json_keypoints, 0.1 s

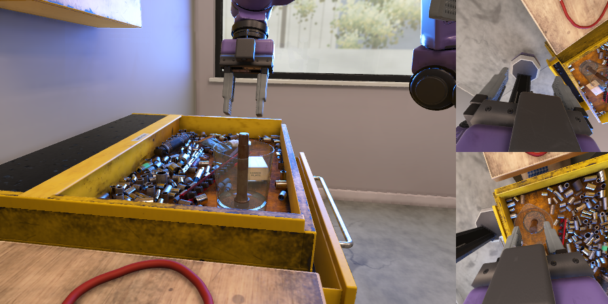R 470 -406 223, 24 24 -94, 70 -71 0, 49. L 526 -28 351, 0 0 -100, 0 -100 0, 94. Camera 795 33 307, -53 -80 -30, -84 55 2
{"right": {"points": [440.9, -435.0, 335.7, 445.6, -381.5, 223.0, 494.2, -430.5, 222.9]}, "left": {"points": [526.1, -27.6, 471.4, 526.3, -84.6, 351.4, 526.2, 29.4, 351.4]}}

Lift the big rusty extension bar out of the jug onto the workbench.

{"right": {"points": [440.9, -435.0, 335.6, 445.7, -381.6, 222.8, 494.2, -430.6, 222.8]}, "left": {"points": [526.0, -27.2, 471.4, 526.2, -84.2, 351.4, 526.2, 29.8, 351.4]}}
